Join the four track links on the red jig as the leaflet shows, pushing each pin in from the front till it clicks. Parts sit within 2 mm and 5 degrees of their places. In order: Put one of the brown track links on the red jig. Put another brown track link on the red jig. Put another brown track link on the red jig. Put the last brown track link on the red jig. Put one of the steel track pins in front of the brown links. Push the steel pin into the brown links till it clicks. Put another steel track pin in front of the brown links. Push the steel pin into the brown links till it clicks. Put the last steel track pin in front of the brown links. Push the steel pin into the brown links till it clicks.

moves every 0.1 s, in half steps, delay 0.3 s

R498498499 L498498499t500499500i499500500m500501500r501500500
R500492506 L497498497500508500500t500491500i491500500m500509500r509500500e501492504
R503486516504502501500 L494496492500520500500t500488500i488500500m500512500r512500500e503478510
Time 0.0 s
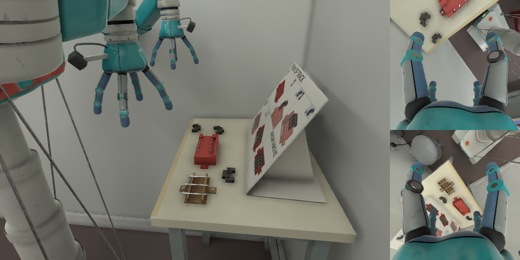C526 R466544367500600500498500600126t500427623i572500623m500572623r428500623e465498295 L483537455499600500503500400126t500573623i573500623m500427623r427500623e436511502

R509476535506504502500 L491496482500542500500t500489500i489500500m500511500r511500500e507458517
R517470556508506503500 L486498472501568498500t500491500i489500500m500511500r511500500e510438520
R524476573505504497500 L484500467500582500500t500494500i489500500m500511500r511500500e513426517
R526492585500502494500 L482504466500584500500t500495500i489500500m500511500r511500500e515440507
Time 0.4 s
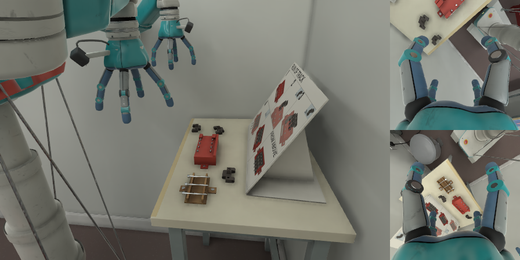C526 R468542371499600503500497600126t500427623i572500623m500572623r428500623e466497298 L482537453499600500486500401110t500562623i562500623m500438623r438500623e437506504

R528514579491500484500 L484516471500568500500t500495500i489500500m500511500r511500500e508478501
R527534564479498474500 L489534482498546499500t500494500i489500500m500511500r511500500
R523538544477496473500 L495538490498526499500t500493500i489500500m500511500r511500500
R516528522484496480500 L497532497500510500500t500492500i488500500m500512500r512500500
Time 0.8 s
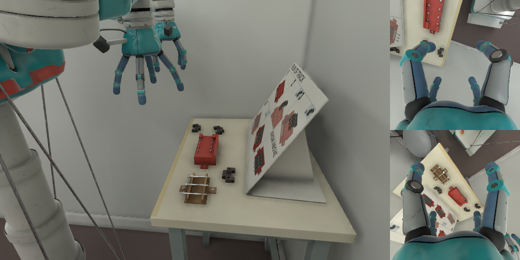C526 R474541388504600501502499600126t500427623i572500623m500572623r428500623e467494315 L479539446500600501433501425091t500555624i550500623m500450623r450500623e440495506

R508514507491498489500 L499518497500502500500t500491500i488500500m500512500r512500500
R502502501497500495500 Lt500491500i488500500m500512500r512500500
Lt500489500i487500500m500513500r513500500
Lt500488500i487500500m500513500r513500500
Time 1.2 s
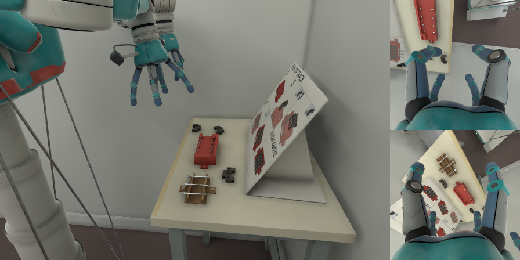C526 R478547394518598489500512599126t500427623i572500623m500572623r428500623e466492328 L478547444500600500425500434069t500546624i537500624m500463624r463500624e439498505

R498498499 Lt500487500i487500500m500513500r513500500
Lt500487499i494500499m500506499r507500499
Lt500487499i493500499m500507499r507500499
L497494501t500493500i497500499m500503499r503500499
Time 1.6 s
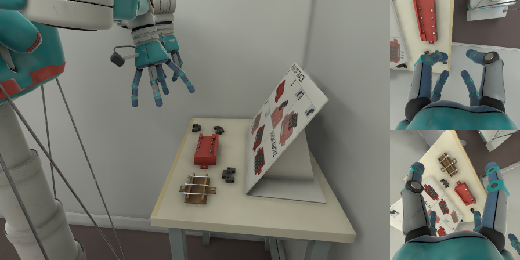C526 R478547394519598489500512599126t500427623i572500623m500572623r428500623e466492328 L478547444500600500425500434041t500532624i523500624m500477624r477500624e439498505

R496496499 Lt500492496i484500493m500516493r516500493
Lt500497500i498500500m500502500r501500500
Lt500494498i492500497m500508497r508500497
Lt500486494i484500490m500516490r516500490
